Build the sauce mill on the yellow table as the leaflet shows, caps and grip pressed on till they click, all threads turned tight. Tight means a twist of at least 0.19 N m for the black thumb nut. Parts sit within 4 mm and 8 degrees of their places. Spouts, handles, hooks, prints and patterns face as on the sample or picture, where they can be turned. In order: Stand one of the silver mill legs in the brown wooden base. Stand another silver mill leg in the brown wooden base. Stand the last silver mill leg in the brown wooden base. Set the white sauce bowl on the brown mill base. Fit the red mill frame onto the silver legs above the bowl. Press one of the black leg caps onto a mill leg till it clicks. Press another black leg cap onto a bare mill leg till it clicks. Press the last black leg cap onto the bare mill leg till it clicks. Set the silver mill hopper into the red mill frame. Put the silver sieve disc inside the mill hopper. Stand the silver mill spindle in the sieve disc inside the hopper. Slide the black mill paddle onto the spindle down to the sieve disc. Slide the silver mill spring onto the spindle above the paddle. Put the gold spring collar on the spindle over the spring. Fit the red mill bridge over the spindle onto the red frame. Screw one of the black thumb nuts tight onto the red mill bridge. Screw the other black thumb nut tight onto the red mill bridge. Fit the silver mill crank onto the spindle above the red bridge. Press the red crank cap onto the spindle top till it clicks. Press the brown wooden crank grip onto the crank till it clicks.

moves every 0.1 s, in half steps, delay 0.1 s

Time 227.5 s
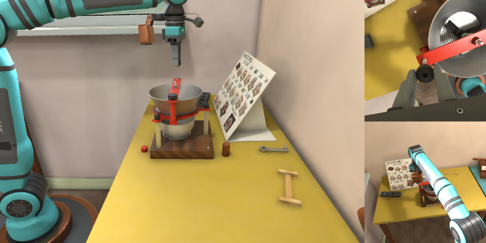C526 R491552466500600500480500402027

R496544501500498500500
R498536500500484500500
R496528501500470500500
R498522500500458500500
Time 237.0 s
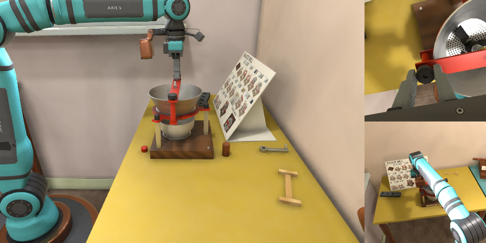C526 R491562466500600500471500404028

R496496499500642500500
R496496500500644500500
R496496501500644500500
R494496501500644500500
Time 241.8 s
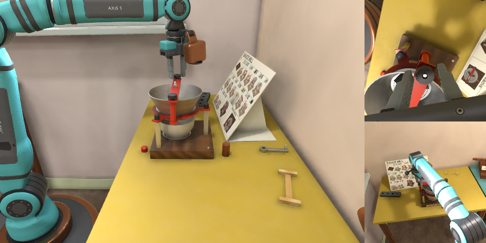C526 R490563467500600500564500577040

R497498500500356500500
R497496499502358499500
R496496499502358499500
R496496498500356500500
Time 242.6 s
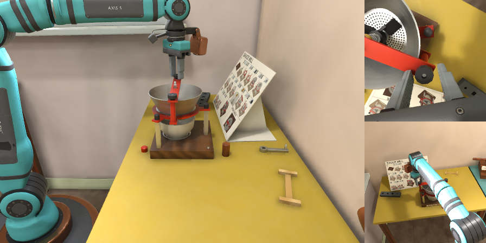C526 R490563467500600499428500569040

R499496498500356500500
R499498498500356500500
R498498499500356500500
R498498498500356500500
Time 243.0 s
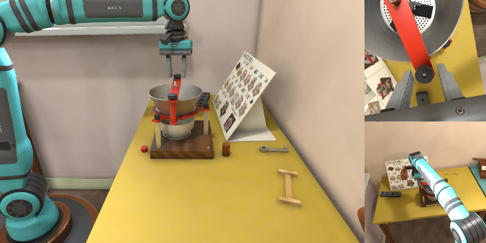C526 R490563467500600499401500486040

R498496498500356500500
R498498499499356502500
R498498499499356502500
R497498500500356500500
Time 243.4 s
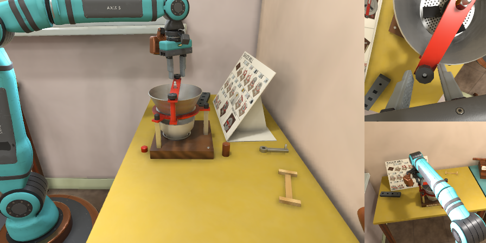C526 R490563466501600500434500425040

R497496500500358500497
R497496499500388500500
R498498500500432500497
R498498500500470500497
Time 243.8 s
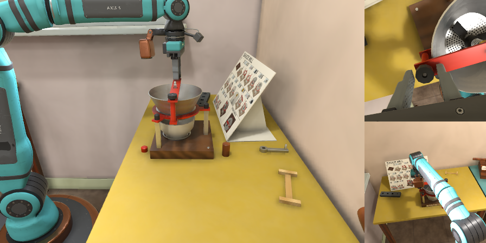C526 R490563466500600500503500400035

R498498500500490500497
R498496500500498500497
R498496500500500500497
R496496500500500500497
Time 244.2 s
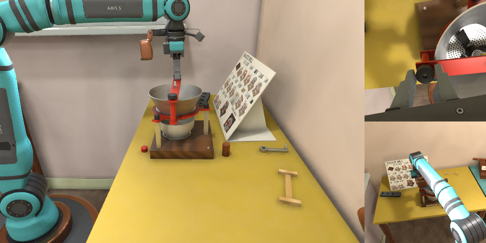C526 R491563466500600500507500400029

R496498500500500500497
R496498500500500500497
R498498500500500500497
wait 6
R496500500
hold
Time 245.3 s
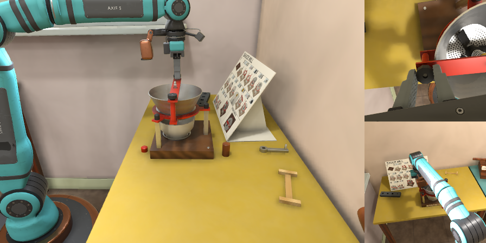C526 R491563466500600500507500400026

hold
R496500500500546500500
R496500500500590500500
R496500500500626500500
R496500498500638500500
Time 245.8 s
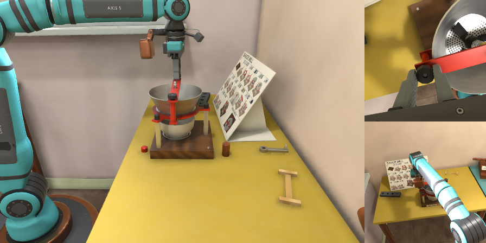C526 R490563466500600500471500404026

R496500499500644500500
R496500500500644500500
R497500500500646500500
R496500499500646500500
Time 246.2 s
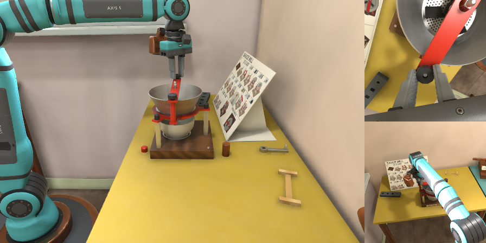C526 R490563466500600500407500462026

R496500500500646500500
R496500501500646500500
R496500502500644500500
R496500500500644500500
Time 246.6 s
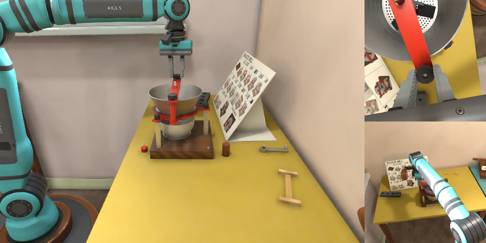C526 R490563467500600500409500540026

R496500501500644500500
R497500502500646500500
R497500503500646500500
R497500500500646500500
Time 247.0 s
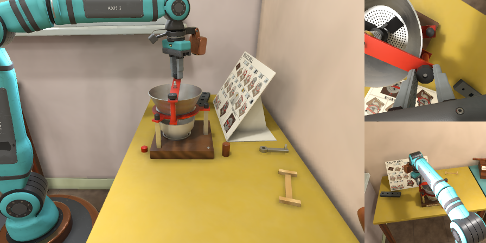C526 R490563467500600500456500590026

R497500501500646500500
R498500501500646500500
R498500502500646500500
R498500500500644500500
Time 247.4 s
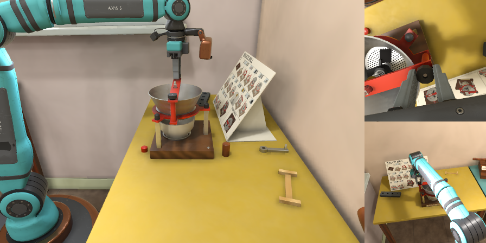C526 R490563467500600500544500590026

R498500501500644500500
R498500501500646500500
R500500500500646500500
R498500499500646500500
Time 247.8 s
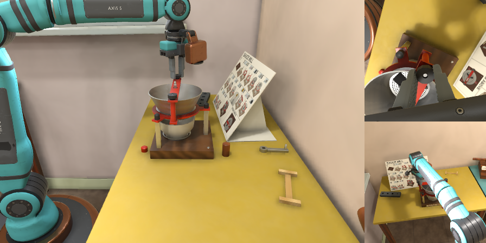C526 R490563467500600500595500531026

R498500499500646500500
R498500500500646500500
R498500500500644500500
R498500498500644500500
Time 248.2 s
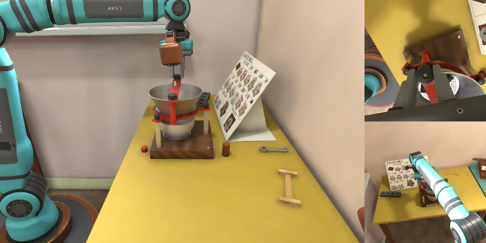C526 R491563467500600500589500454026

R497500499500644500500
R497500499500618500500
R497500500500576500500
hold
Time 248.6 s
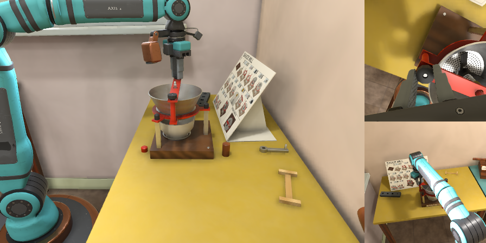C526 R491563467500600500547500412026

hold
hold
hold
R498500499500500500514
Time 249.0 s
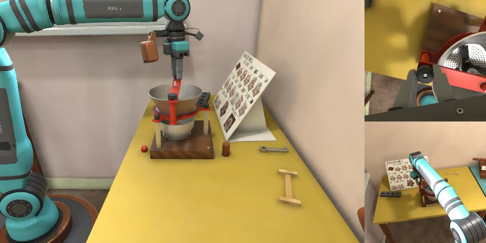C526 R491563467500600500545500410028

hold
hold
hold
R496496498500490500500
R496496500500452500500
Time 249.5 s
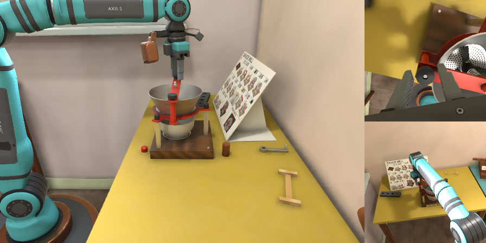C526 R491563467500600500545500411040

R497498501500408500500
R497498501501376498500
R497498500501362498500
R497496500502358499500
